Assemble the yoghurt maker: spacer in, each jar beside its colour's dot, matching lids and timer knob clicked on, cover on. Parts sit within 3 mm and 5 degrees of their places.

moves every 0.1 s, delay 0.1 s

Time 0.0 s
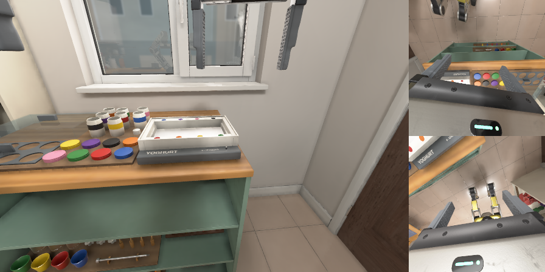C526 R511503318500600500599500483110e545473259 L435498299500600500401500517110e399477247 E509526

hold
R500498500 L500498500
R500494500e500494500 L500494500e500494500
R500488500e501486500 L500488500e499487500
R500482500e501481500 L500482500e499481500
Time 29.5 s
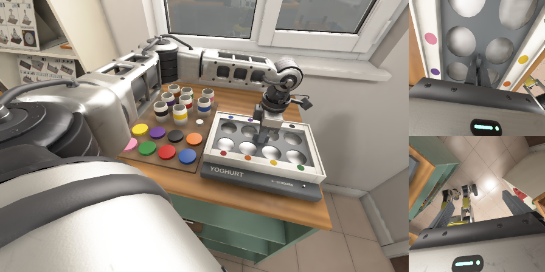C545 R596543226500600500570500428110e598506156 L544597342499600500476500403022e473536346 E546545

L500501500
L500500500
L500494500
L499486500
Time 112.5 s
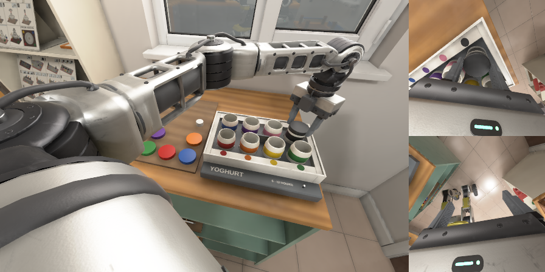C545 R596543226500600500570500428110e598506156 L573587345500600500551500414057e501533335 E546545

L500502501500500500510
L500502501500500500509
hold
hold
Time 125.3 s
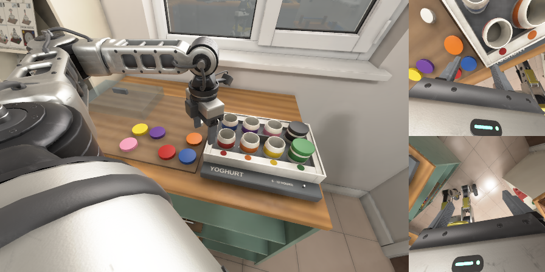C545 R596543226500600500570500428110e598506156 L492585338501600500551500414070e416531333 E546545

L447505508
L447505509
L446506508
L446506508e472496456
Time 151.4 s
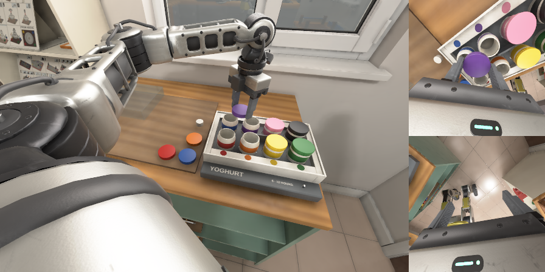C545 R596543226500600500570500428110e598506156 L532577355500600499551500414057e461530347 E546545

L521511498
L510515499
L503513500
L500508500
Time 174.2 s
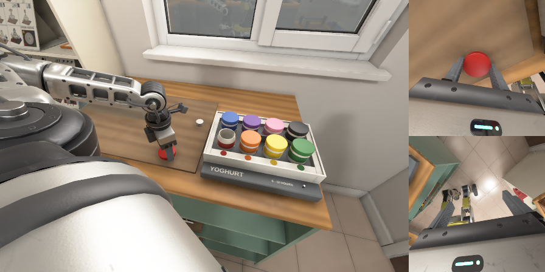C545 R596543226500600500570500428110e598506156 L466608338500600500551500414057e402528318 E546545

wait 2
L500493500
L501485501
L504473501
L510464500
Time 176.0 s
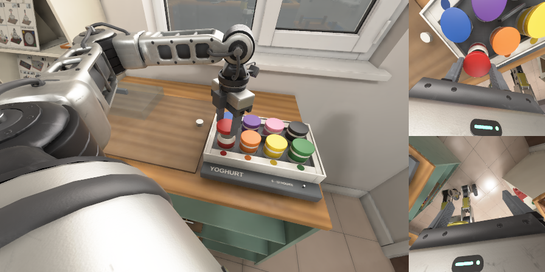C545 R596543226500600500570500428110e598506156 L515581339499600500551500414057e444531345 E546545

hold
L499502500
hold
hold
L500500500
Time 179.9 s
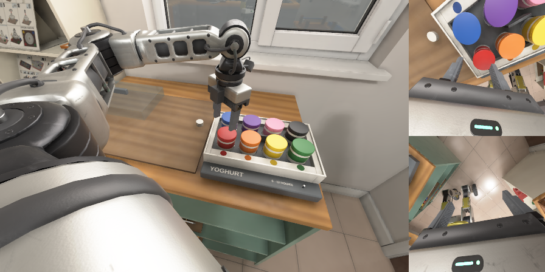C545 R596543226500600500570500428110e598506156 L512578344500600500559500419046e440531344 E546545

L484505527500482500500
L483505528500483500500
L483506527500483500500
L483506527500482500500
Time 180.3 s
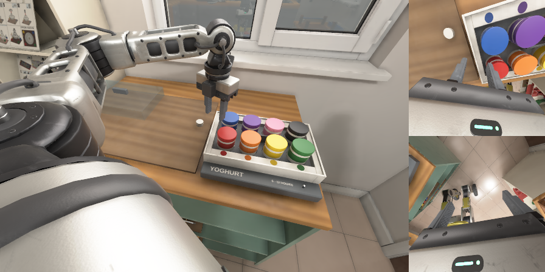C545 R596543226500600500570500428110e598506156 L504581357500600500580500439044e433532342 E546545

L485506525500483501500
L487506522500483501500
L489507518501483500500e496498499
L491509516501484500500e495498498
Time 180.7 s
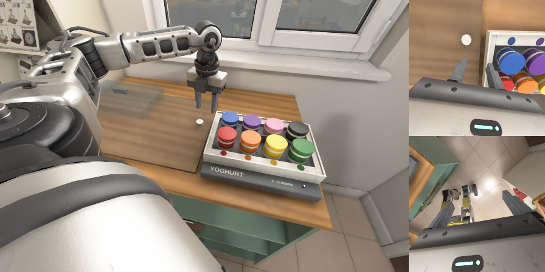C545 R596543226500600500570500428110e598506156 L498583367500600499593500463044e431532341 E546545

L491514515500489500500
L491520514500495500500
L493527512
L495532508
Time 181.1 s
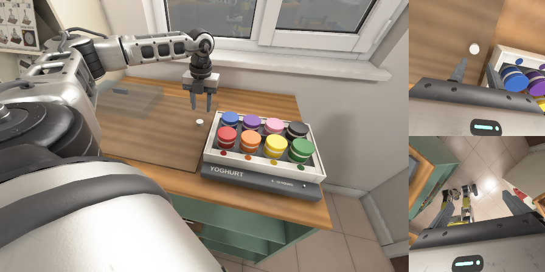C545 R596543226500600500570500428110e598506156 L494591374500600500597500476044e430533341 E546545

L498526504
L499516501
L500507500
hold
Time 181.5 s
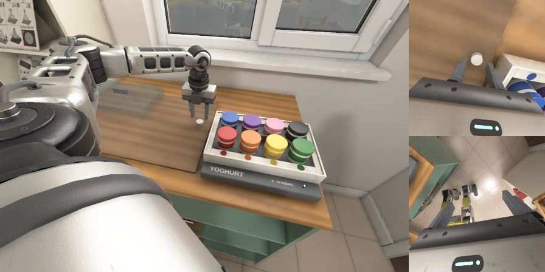C545 R596543226500600500570500428110e598506156 L493600375500600500597500476044e431535341 E546545

hold
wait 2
L500504500
L500508500
L500512500
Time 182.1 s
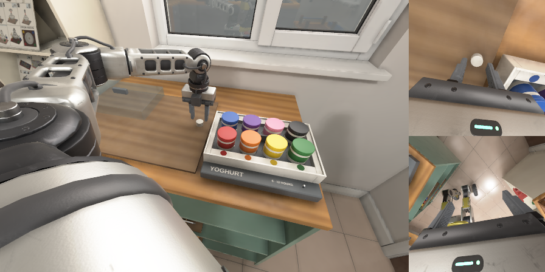C545 R596543226500600500570500428110e598506156 L493602376500600500597500476044e431536341 E546545

L500513500
L500511500
L500507500
L500503500
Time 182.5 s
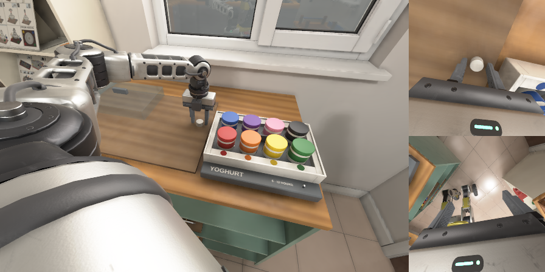C545 R596543226500600500570500428110e598506156 L493607376500600500597500476044e432537341 E546545

hold
L500500500500499500473
hold
hold
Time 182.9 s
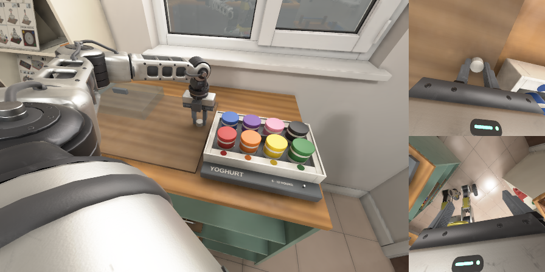C545 R596543226500600500570500428110e598506156 L493607376500600500597500477029e432537341 E546545

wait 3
L500493500
L501484500
L502470498
L505458496
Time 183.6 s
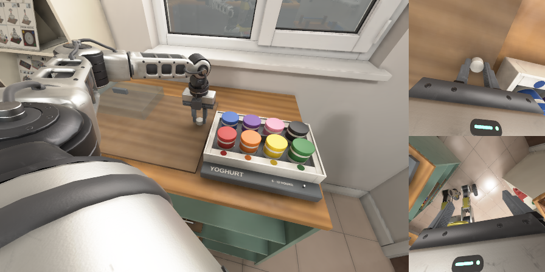C545 R596543226500600500570500428110e598506156 L493602375500600500597500477029e431535341 E546545

L512455488
L520459480
L529470471e515491507
L535482465
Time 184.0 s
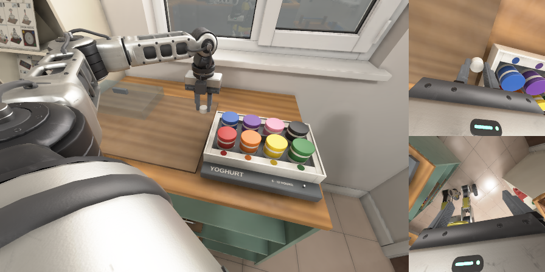C545 R596543226500600500570500428110e598506156 L499585370500600500597500477029e432533342 E546545

L538491463
L538496462
L539497462
L539497462
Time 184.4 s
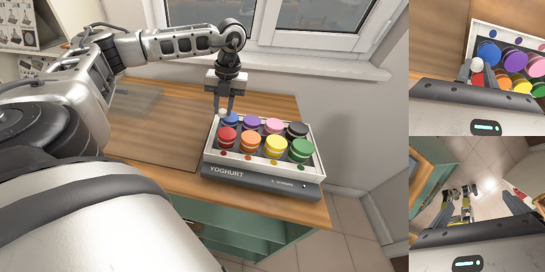C545 R596543226500600500570500428110e598506156 L517580352500600500597500477029e448531346 E546545

L538497462
L538497462e541496503
L539498462
L539498462
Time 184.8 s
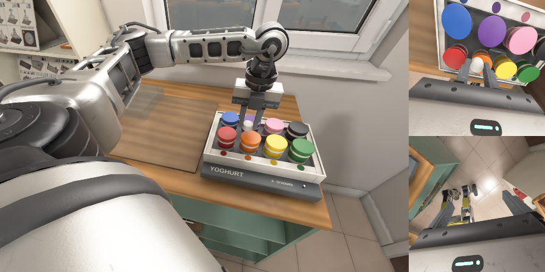C545 R596543226500600500570500428110e598506156 L534578335500600500597500477029e466530347 E546545

L538497462
L538497462
L539498462
L538501463
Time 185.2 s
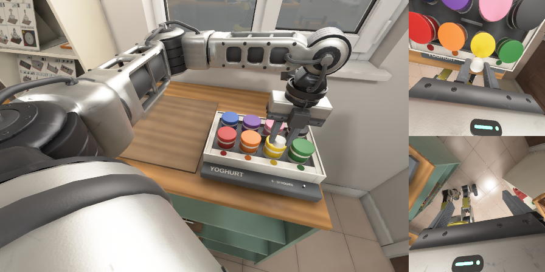C545 R596543226500600500570500428110e598506156 L551577318499600500597500477029e487530343 E546545

L533513467
L526526473
L516534484
L508536493
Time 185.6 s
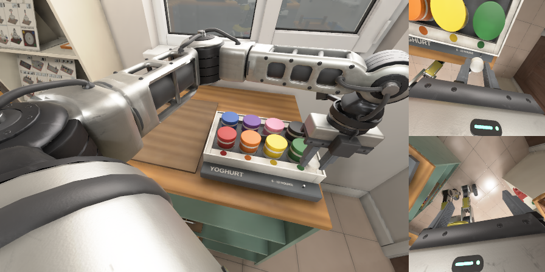C545 R596543226500600500570500428110e598506156 L564585305500600500597500477029e500534336 E546545

L502528498
L500517500
L499508500
hold
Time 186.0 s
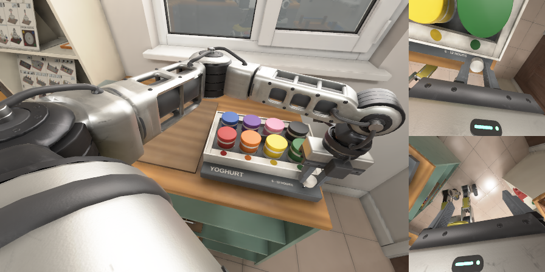C545 R596543226500600500570500428110e598506156 L565595304500600500597500477029e500539335 E546545

hold
hold
hold
L500505500
L500511500
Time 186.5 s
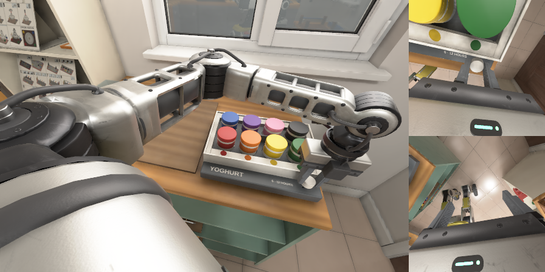C545 R596543226500600500570500428110e598506156 L565596304500600500597500477029e500539335 E546545

L500514500
L500514500
L500514500
L500513500
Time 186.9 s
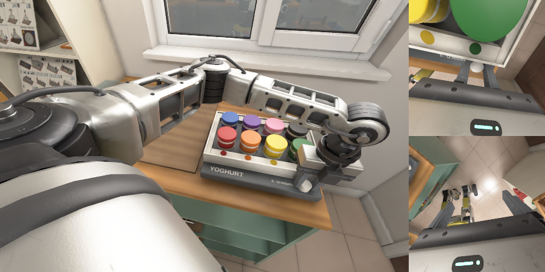C545 R596543226500600500570500428110e598506156 L565601304500600500597500477029e500541335 E546545

L500513500
hold
hold
hold
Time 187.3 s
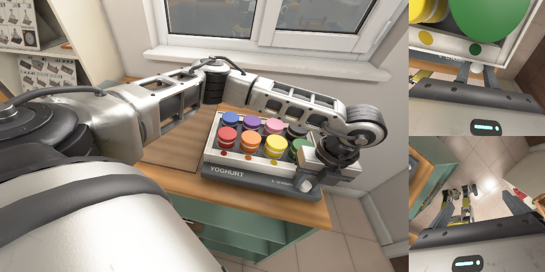C545 R596543226500600500570500428110e598506156 L566602304500600500597500477029e501542335 E546545

L500504500
L500499500
L500497500
hold
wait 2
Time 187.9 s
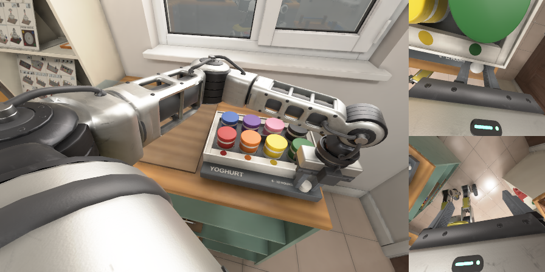C545 R596543226500600500570500428110e598506156 L565602304500600500597500477029e500542335 E546545

L500499500
L500500500501500500513
hold
L500501500
hold
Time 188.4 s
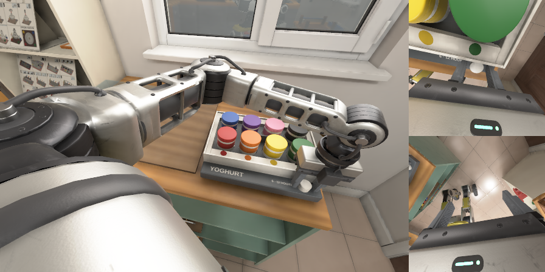C545 R596543226500600500570500428110e598506156 L565602304500600501597500477042e500542335 E546545

L500500500
L500494500
L499485500
L497472502
L493462505
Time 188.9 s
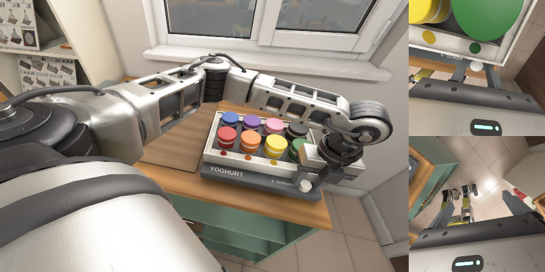C545 R596543226500600500570500428110e598506156 L565599304500600500597500477042e500540335 E546545

L486462510
L479469514499501501500e480482512
L478479515498504501500
L479489514498508501500
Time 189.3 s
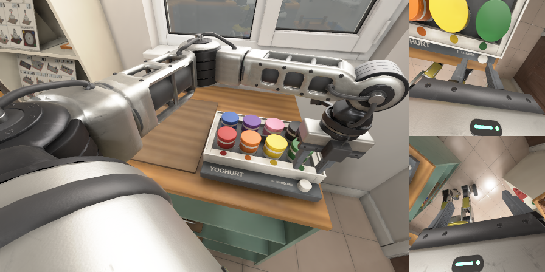C545 R596543226500600500570500428110e598506156 L558582309500600500597500475042e492531340 E546545

L475495516497511501500
L470497520496513502494
L463499525496513502500
L458501528497512502500
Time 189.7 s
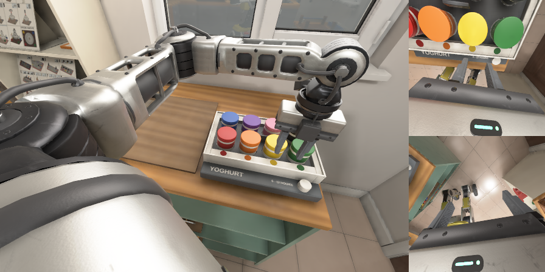C545 R596543226500600500570500428110e598506156 L546580317498600495591500459036e477531345 E546545

L456501529497512502500
L456500529497512502500
L456500530497512502500
L456501529497513503500
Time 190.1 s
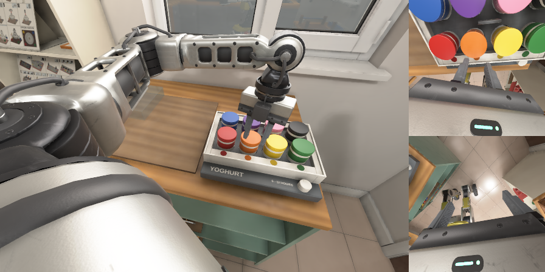C545 R596543226500600500570500428110e598506156 L529580328495600492583500445036e462532347 E546545

L456501529498512503500
L456501530498512502500
L456500530498512502500
L456500530498512503500
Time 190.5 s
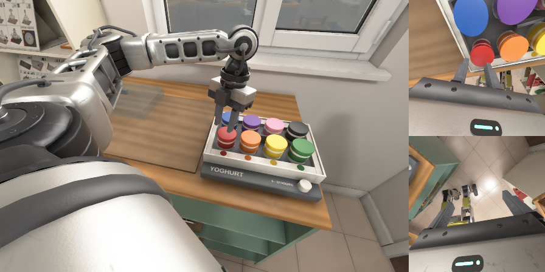C545 R596543226500600500570500428110e598506156 L507580343489599489570500429036e439532344 E546545

L457501530498513503500
L456501530498513503500
L456500530498512503500
L456500530498512504500
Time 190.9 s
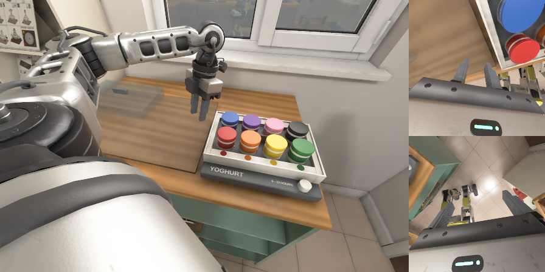C545 R596543226500600500570500428110e598506156 L487580356483598489555500417036e427532339 E546545

L456500530498512504500
L456500530499512503500
L456501530499513503500
L456501531499513503500
